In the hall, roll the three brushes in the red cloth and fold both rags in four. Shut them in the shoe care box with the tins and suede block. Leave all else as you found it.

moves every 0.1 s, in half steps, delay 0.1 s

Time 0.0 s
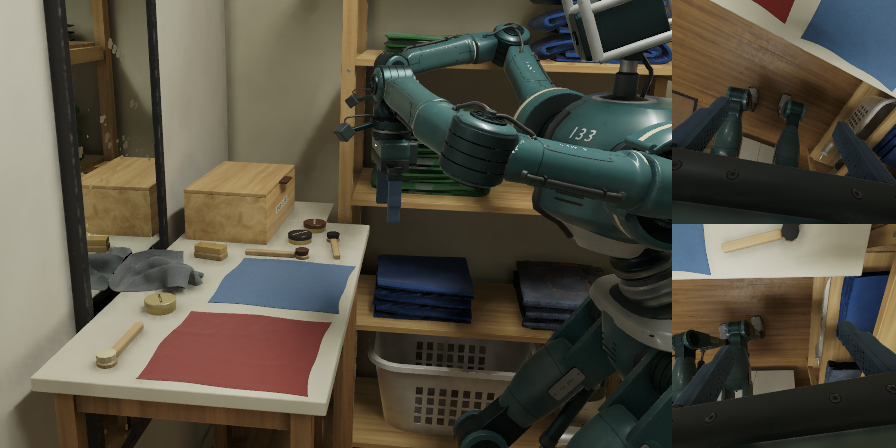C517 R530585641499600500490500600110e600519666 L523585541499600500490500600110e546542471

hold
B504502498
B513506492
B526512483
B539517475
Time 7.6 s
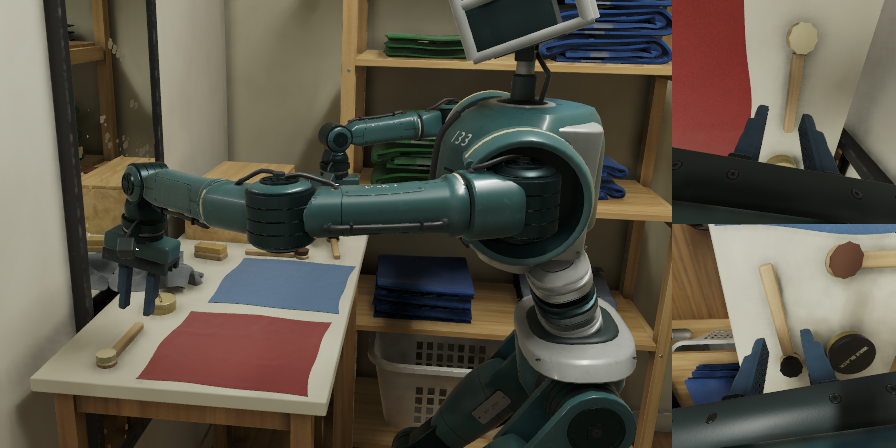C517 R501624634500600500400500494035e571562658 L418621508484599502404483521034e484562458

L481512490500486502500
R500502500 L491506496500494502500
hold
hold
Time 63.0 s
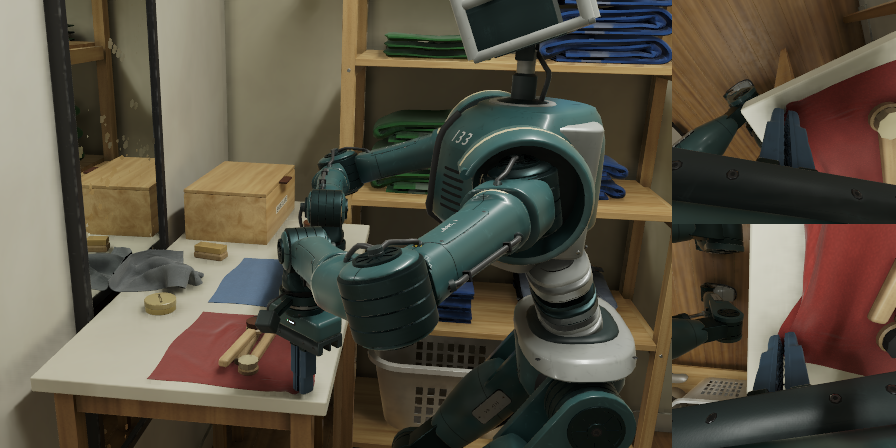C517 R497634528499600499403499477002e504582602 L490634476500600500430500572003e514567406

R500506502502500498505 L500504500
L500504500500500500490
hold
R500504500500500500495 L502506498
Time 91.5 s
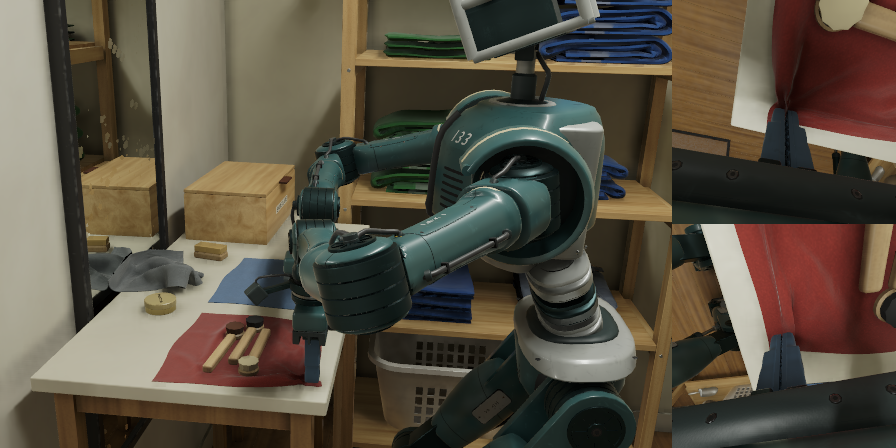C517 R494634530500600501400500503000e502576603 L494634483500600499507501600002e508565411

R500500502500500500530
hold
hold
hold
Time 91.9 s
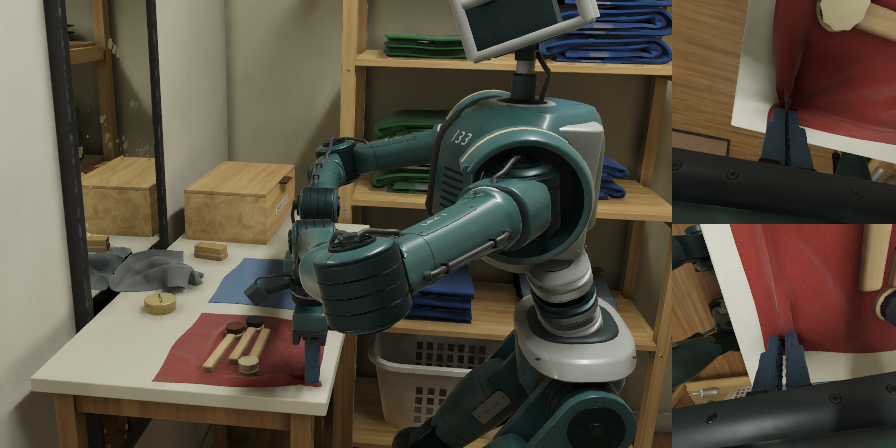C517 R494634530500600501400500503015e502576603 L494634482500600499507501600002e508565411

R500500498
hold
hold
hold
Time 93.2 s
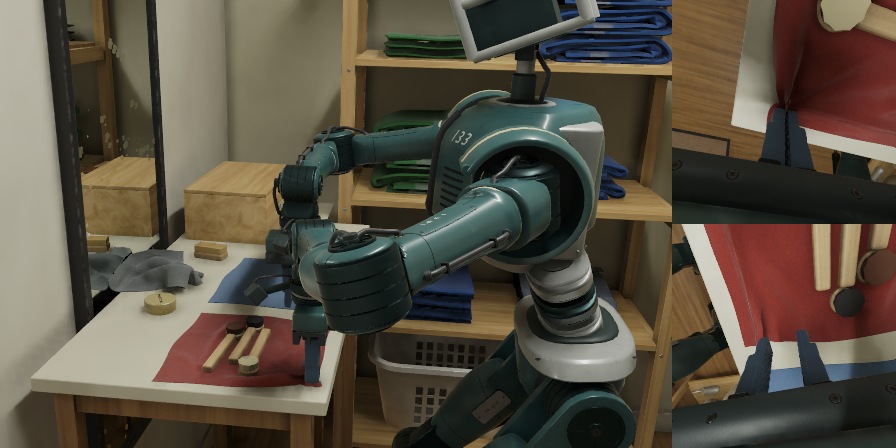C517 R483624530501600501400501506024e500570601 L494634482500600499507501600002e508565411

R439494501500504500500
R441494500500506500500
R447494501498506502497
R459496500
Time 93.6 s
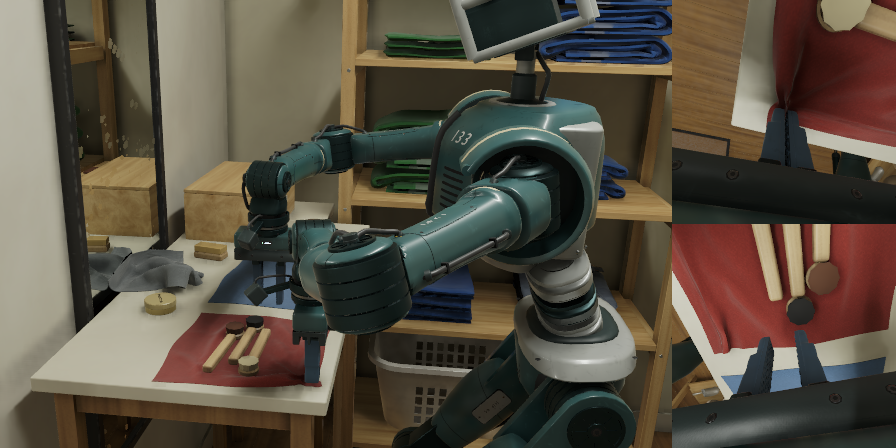C517 R470623530501600500400501510021e499569598 L494634482500600499507501600002e508565411

R472498502500502500500
R486498501
hold
hold
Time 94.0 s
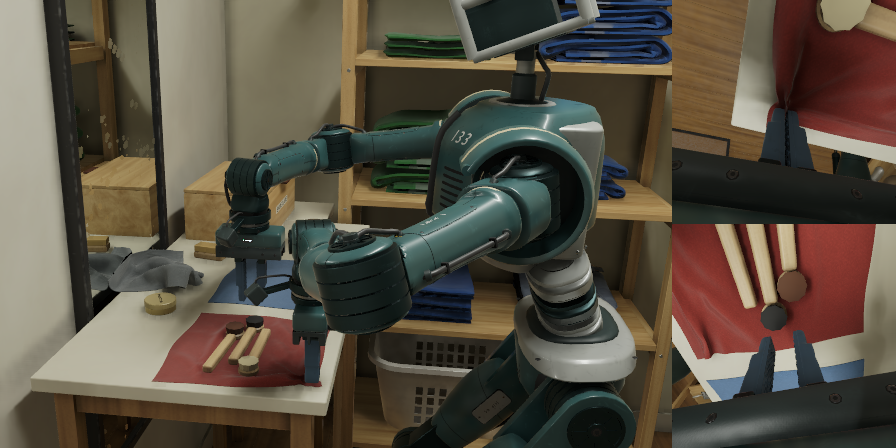C517 R465622531501600500401501511021e499569596 L494634482500600499507501600002e508565411

hold
L500502500500500500528
hold
L500500500
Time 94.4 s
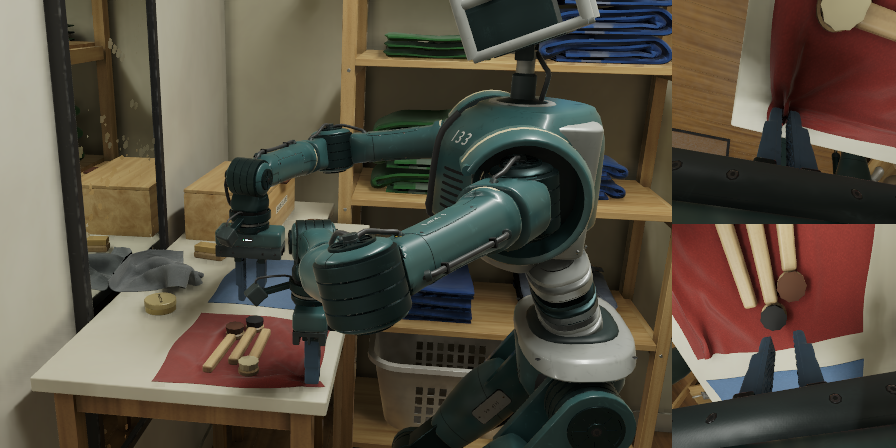C517 R465622531500600500401500511021e499569596 L494634482500600499507501600016e508565411

hold
hold
hold
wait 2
R496500489500502500500 L502490498
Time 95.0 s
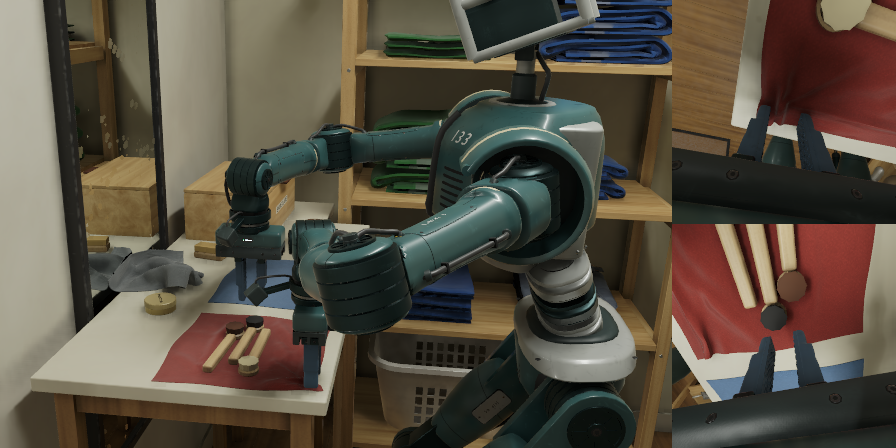C517 R465622531500600500401500511021e499569597 L494634482500600499507501600030e508565411

R489500478500504500500 L503478495
R483500461500506502500 L501466487
R479502449500508502500 L502460479
R479506441498508500500 L503466467
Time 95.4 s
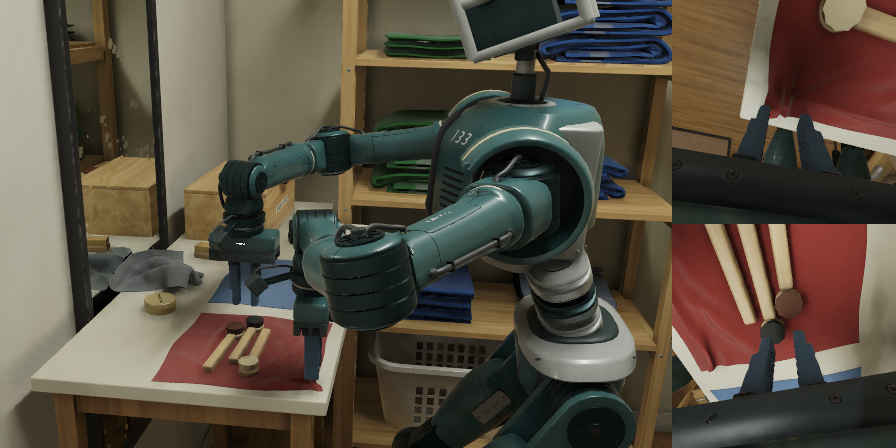C517 R462623523500600500401500515021e498569588 L494628480500600499507501600030e511562408

R479508441498506500500e496496433 L504476452
R479510441500504500500e500492431 L505482446
R482512445500504502500 L503486446
R487520456 L501490459
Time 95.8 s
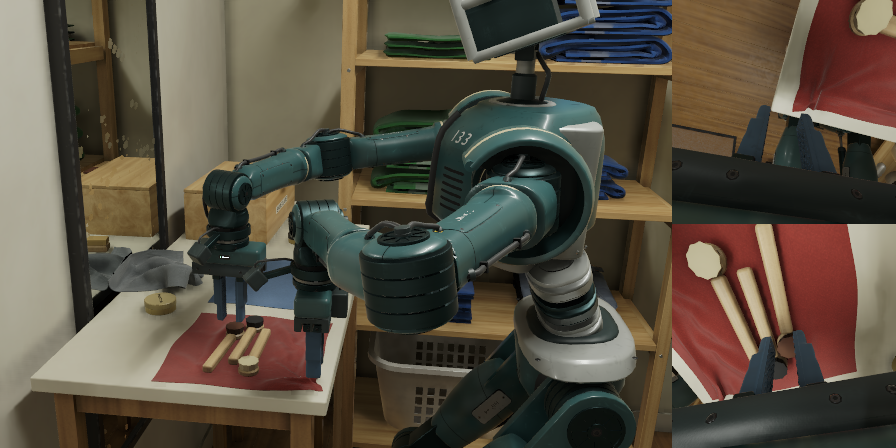C517 R458625511500600500402500519021e497568574 L495623469500600499507501600030e522560400

R490524471 L502492471
R495524487
R499518496
R500510500
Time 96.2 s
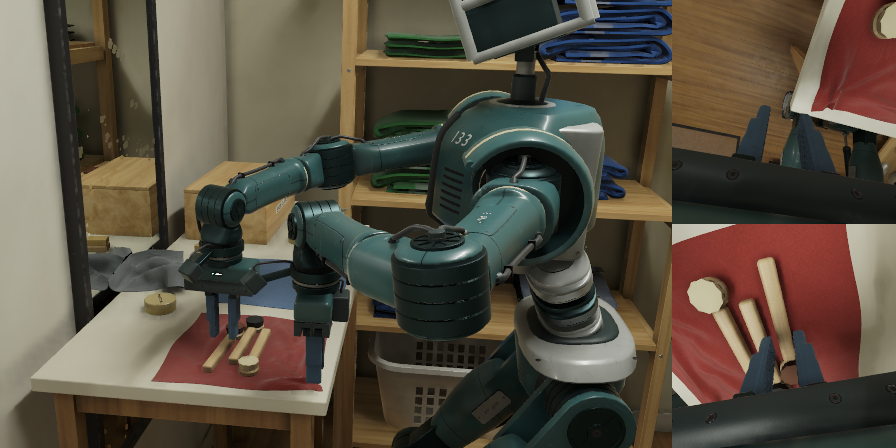C517 R456629507500600500402500520021e498570569 L495622466500600499507501600030e525560398

hold
hold
hold
R498504502
R500508502502502498500
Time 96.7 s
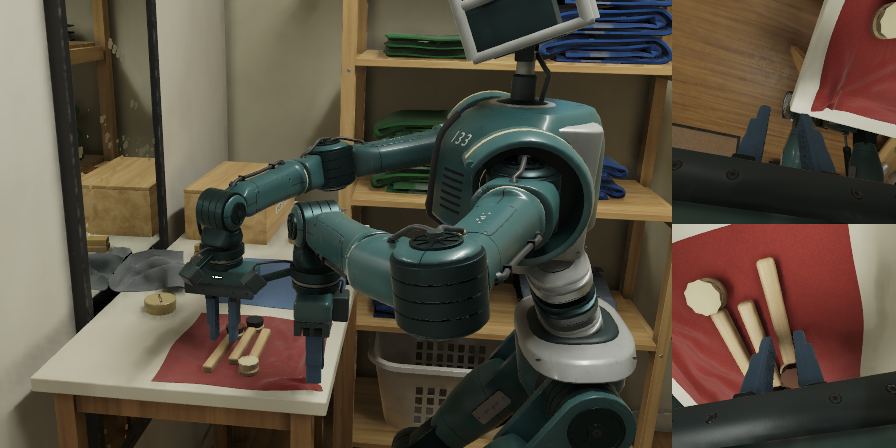C517 R456630507499600500402499520021e498570569 L495622466500600499507501600030e525560398

R500510502
R500510500500500500500
R500508500
R500508500
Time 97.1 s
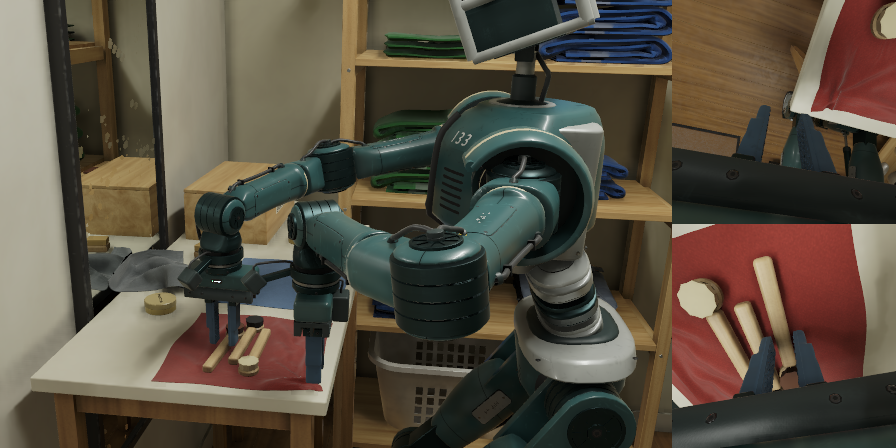C517 R456632507500600500402500520021e499571568 L495622466500600499507501600030e525560398

R500510500
R500500500
hold
hold
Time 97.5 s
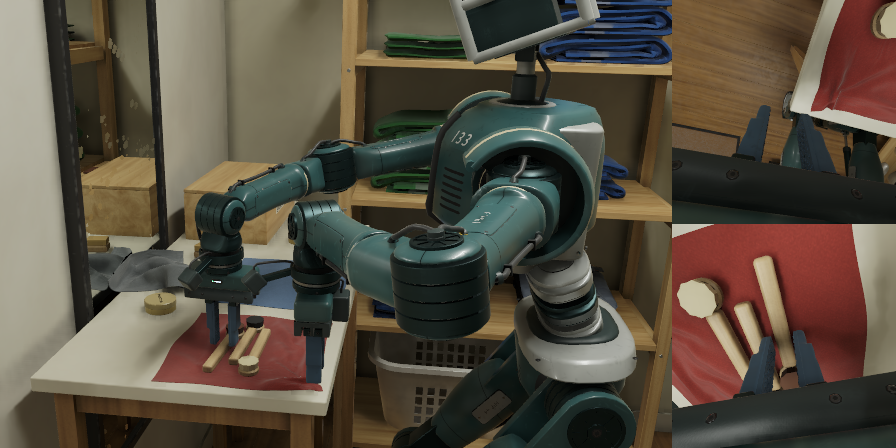C517 R456632507500600500402500520021e499571568 L495622466500600499507501600030e525560398

hold
hold
hold
R498498500500498500500
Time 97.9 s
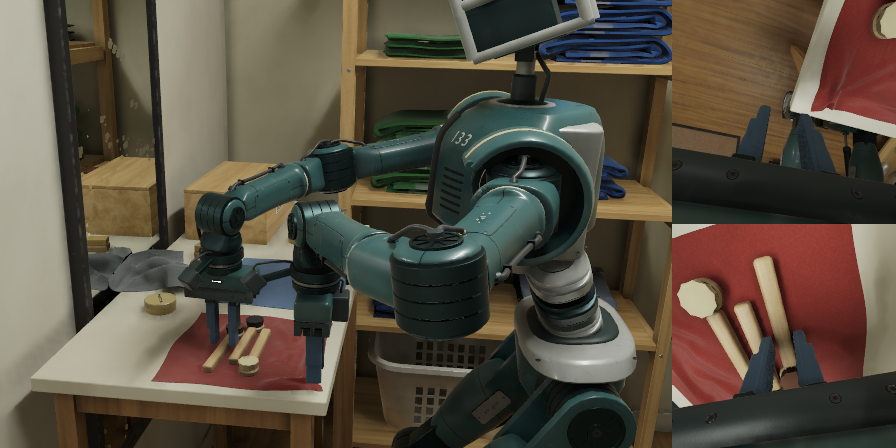C517 R456632507500600500402500520021e499571568 L495622466500600499507501600030e525560398

R498496500500496500500
hold
hold
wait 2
R498504498
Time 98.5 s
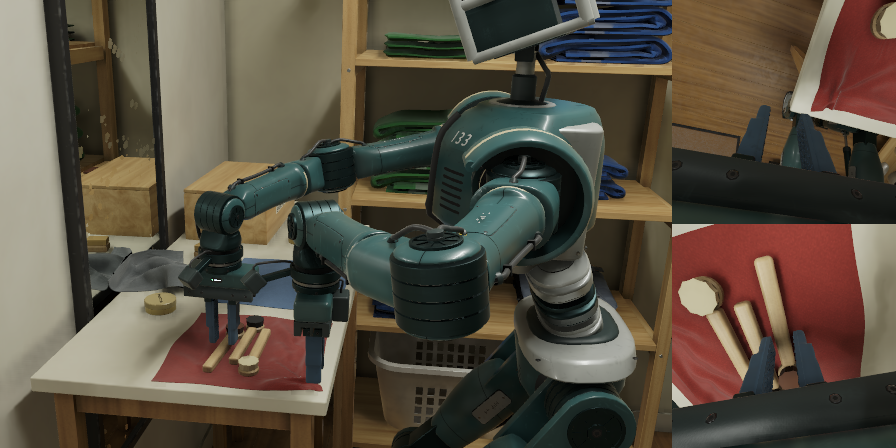C517 R456631507500600500402500518021e499571568 L495622466500600499507501600030e525560398

R498506498
R500508500
R500508500
R500500500
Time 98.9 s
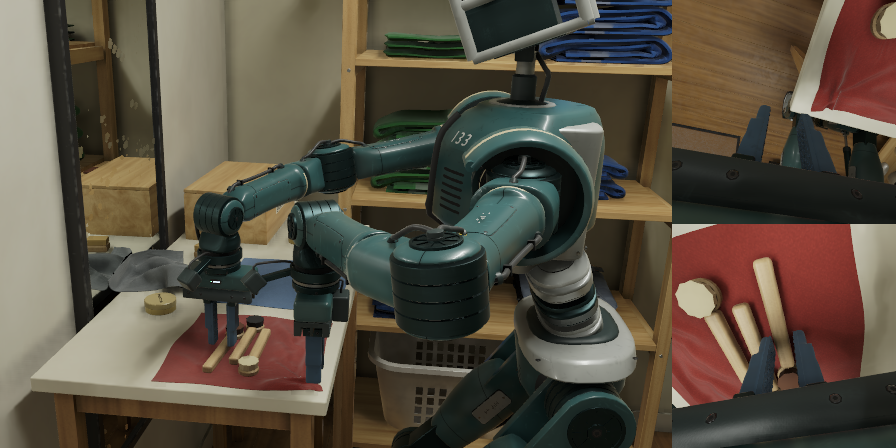C517 R456632507500600500402500518021e499571568 L495622466500600499507501600030e525560398

hold
hold
hold
hold
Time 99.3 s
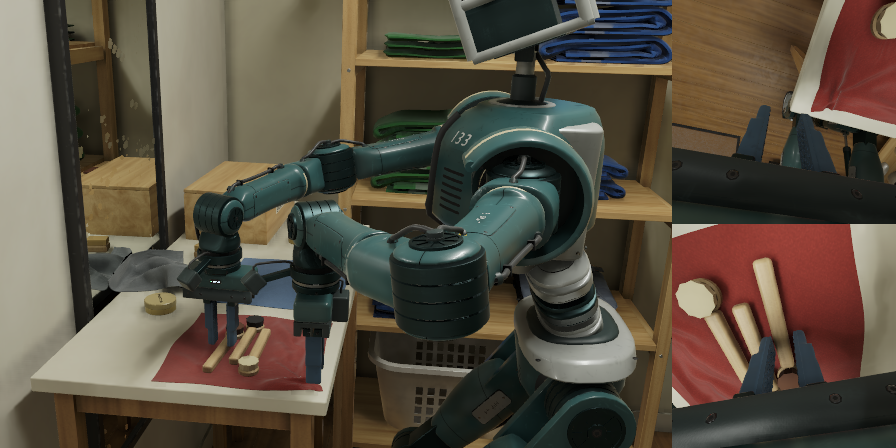C517 R456632507500600500402500518021e499571568 L495622466500600499507501600030e525560398

hold
hold
hold
R500498500500500508500
R500496500501500516500
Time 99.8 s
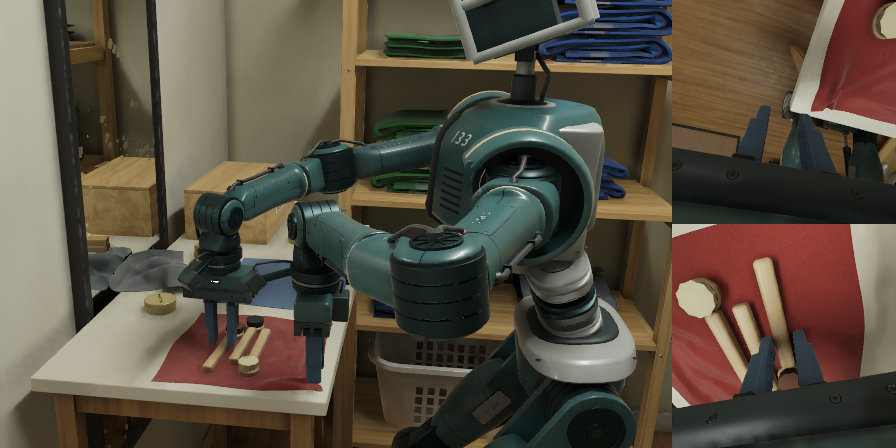C517 R456632507500600500402500518021e499571568 L495622466500600499507501600030e525560398

R500492502503500522500
R500490500501500524500
R500492500502500528500
R500494500504500528500
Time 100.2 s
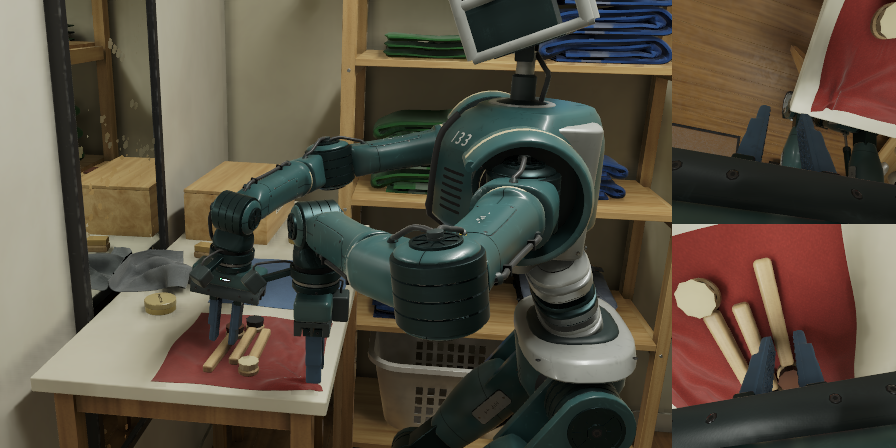C517 R456630507483599501403483518021e498570574 L495622466500600499507501600030e525560398

R500496500504500528500
R500496498501500526500
R500496498501500524500
R500496500502500518500
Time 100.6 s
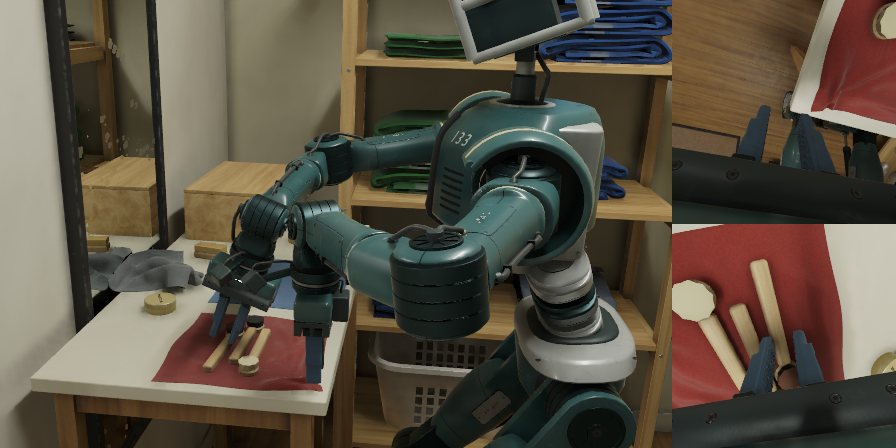C517 R456629507464593504408464518021e497569576 L495622466500600499507501600030e525560398

R500500502502500510500
hold
hold
R500500500
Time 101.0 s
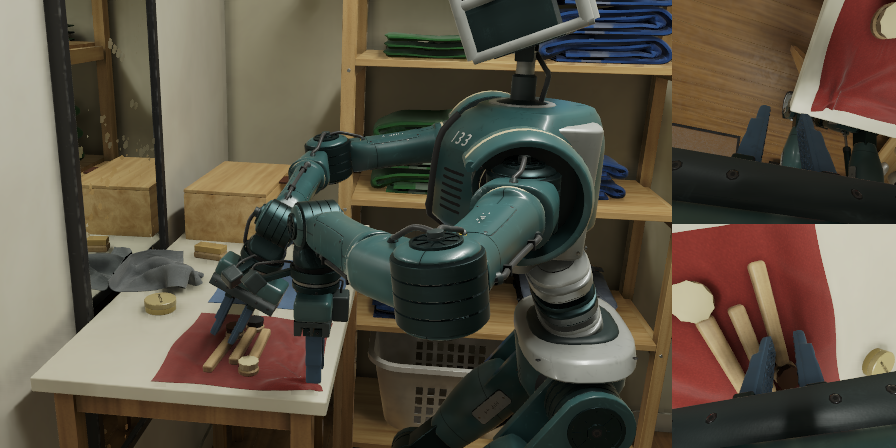C517 R456629507458591505411458518021e497569576 L495622466500600499507501600030e525560398

hold
R498502498
R498504498500498502500
R500506500
R502506502500500500500
